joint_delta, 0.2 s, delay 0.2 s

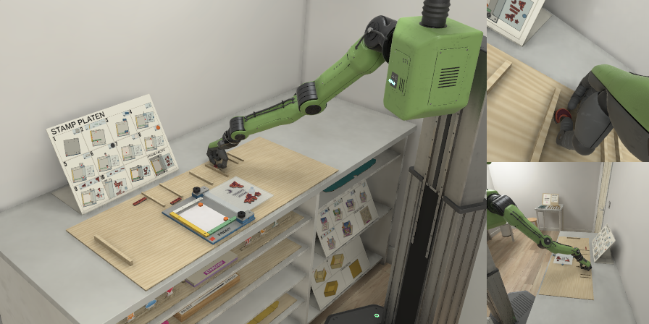R joints 21 34 35 -39 60, 458 -586 4, 1 1 -100, 37 -93 0, 7, tips 17 31 106, 18 62 108, 6 43 74, -10 40 66. Torso joints 853. Base. Camera 986 1203 1067, -29 -82 -49, -95 32 2

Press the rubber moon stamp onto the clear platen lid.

R504499492505498493t500505500i501494500m500500500r500500500 B500500500
